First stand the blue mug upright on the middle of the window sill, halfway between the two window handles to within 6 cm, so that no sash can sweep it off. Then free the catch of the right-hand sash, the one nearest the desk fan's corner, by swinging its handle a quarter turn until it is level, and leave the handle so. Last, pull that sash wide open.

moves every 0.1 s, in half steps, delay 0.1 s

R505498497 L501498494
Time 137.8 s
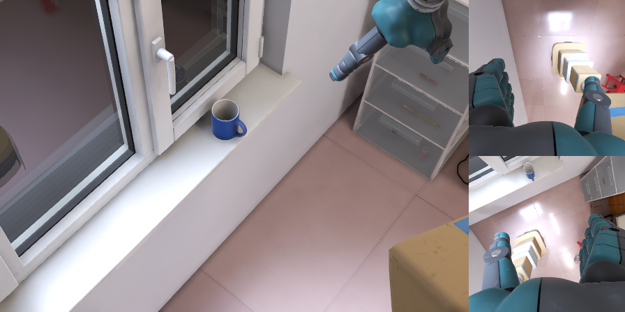C556 R575718457491596525590497544156t500404681i543593684m514593684r486593684l457593684e659665414 L469737286500600499565500576156t500597680i543407683m514407683r486407683l457407683e480673204

R505500497 L501500494e500504500
R505508495e498508498 L502508492e494520499
R505518495e500522502 L501520494e494530501
R505528497e498528500 L503530495e494542501
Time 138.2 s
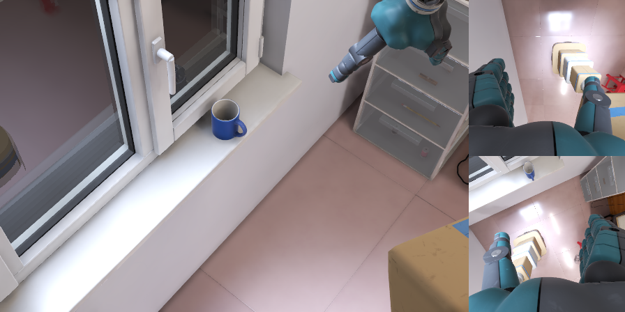C556 R575719457491596525590497544156t500404681i543593684m514593684r486593684l457593684e659666414 L469739285500600499565500576156t500597680i543407683m514407683r486407683l457407683e479675204

R505538497e498538500 L503538495e488556500
R505546497e500552508 L502544492e484566501
R505548497e500556510 L501546494e487560501
R507546497e500552508 L501546494e492552500
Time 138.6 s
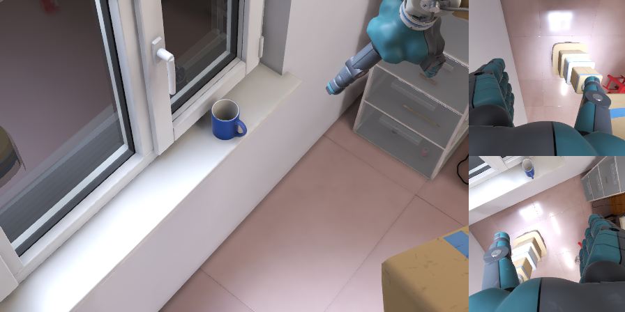C556 R575729457491596525590497544156t500404681i543593684m514593684r486593684l457593684e659676416 L469748286500600499565500576156t500597680i543407683m514407683r486407683l457407683e477686204

R507540495e499546504 L501542494e494552501
R507538495e500542502 L502540492e489556502
R507536497e498538500 L502536492e491554502
R505538497e498542502 L501538494e493550503
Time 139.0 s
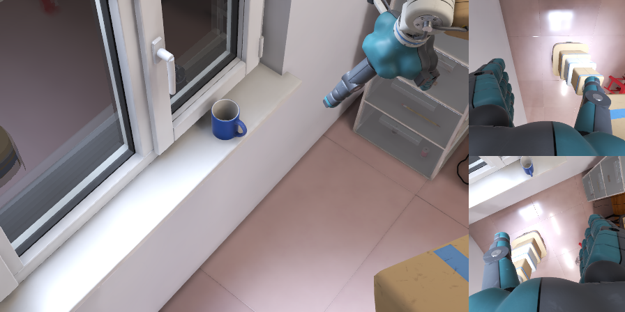C556 R575738457491597525590497544156t500404681i543593684m514593684r486593684l457593684e660688418 L469758286500600499565501576156t500597680i543407683m514407683r486407683l457407683e475697204

R505540497e498550508 L501542494e494548501
R507540497e498552508 L501540494e496546501
R507540495e498554508 L501540494500500500500e496546501
R507542495e498560512 L501542494e496548501
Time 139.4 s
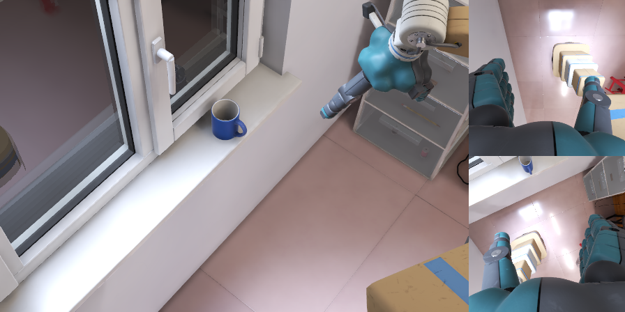C556 R575747457491597525590497544156t500404681i543593684m514593684r486593684l457593684e659699419 L468767286500600499565501576156t500597680i543407683m514407683r486407683l457407683e474707204

R507544497e496568518 L501546494e495550503
R505542497e495564515 L501544494500500498500e495550503
R505544497e496556509 L501544494e495550503
R505544497e497550505 L499544494500500500500e495548503
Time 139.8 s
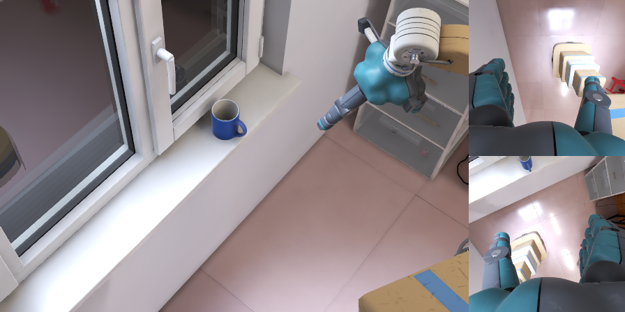C556 R575757457491597524590497544156t500404681i543593684m514593684r486593684l457593684e659713422 L468778286501600498565500576156t500597680i543407683m514407683r486407683l457407683e474717205

R505546497e497546505 L499546494500500500500e493550503
R505548497500500500500e495546503 L501548494e493550503
R505548497e495546505 L501546494498500498500e493550503
R504542499500500500500e495542503 L499540494e495546503
